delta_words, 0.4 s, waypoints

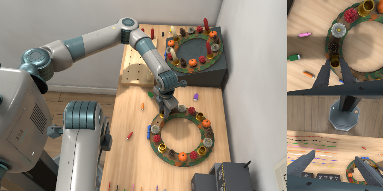R -130 713 261, 0 100 0, 14 0 99, 128. L 93 1042 620, 0 100 0, 54 0 -84, 28. Base. Camera 1091, 0 82 57, 100 1 0

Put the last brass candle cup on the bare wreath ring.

R right 1 tipaway 0 L right 0 open 24 B500500500
